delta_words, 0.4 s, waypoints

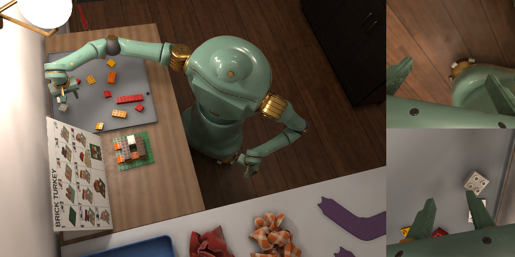R -434 1250 705, 1 100 -1, -88 1 -48, 46. L 462 1628 516, 0 100 -1, -87 0 50, 110. Base. Camera 2122, 10 90 42, 99 -11 0

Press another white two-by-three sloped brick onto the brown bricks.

R left 57 down 13 away 35 cw 16 L right 0 B500500500
